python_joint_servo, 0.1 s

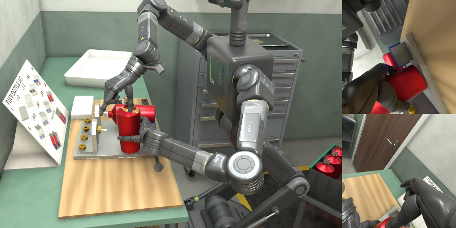R joints 128 2 -113 96 70 -48 83, 491 146 226, 17 10 -98, 86 46 20, 72, tips 16 -12 123, 16 105 124, 6 44 74, -10 41 66, -22 39 59. L joints 45 58 -59 114 128 -32 -152, 444 80 95, 73 -62 -28, 66 75 4, 67, tips 15 0 124, 20 -83 126, 4 -83 125, -13 -83 121, -28 -88 109. Torso joints 248. Base. Camera 554 1194 762, -21 -86 -46, -98 21 5
right.servo_j([2.226, 0.038, -1.968, 1.681, 1.223, -0.838, 1.441])
right.gripper.move(0.072)
right.move_thumb(0.016, -0.012, 0.123)
right.move_index(0.016, 0.105, 0.124)
right.move_middle(0.006, 0.044, 0.074)
right.move_ring(-0.010, 0.041, 0.066)
right.move_little(-0.022, 0.039, 0.059)
left.servo_j([0.791, 1.016, -1.032, 1.989, 2.235, -0.550, -2.646])
left.gripper.move(0.067)
left.move_thumb(0.015, 0.000, 0.124)
left.move_index(0.020, -0.083, 0.126)
left.move_middle(0.004, -0.083, 0.125)
left.move_ring(-0.013, -0.083, 0.121)
left.move_little(-0.028, -0.088, 0.109)
torso.move(0.248)
base.move(0.000, 0.000, 0.000)

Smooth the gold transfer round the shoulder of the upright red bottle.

right.servo_j([2.233, 0.041, -1.961, 1.697, 1.214, -0.846, 1.456])
right.move_thumb(0.015, -0.013, 0.123)
right.move_little(-0.021, 0.039, 0.059)
left.servo_j([0.795, 1.016, -1.038, 1.984, 2.235, -0.557, -2.634])
left.gripper.move(0.053)
left.move_thumb(0.016, -0.062, 0.108)
left.move_index(0.020, -0.049, 0.118)
left.move_middle(0.005, -0.061, 0.119)
left.move_ring(-0.012, -0.072, 0.120)
left.move_little(-0.027, -0.077, 0.111)
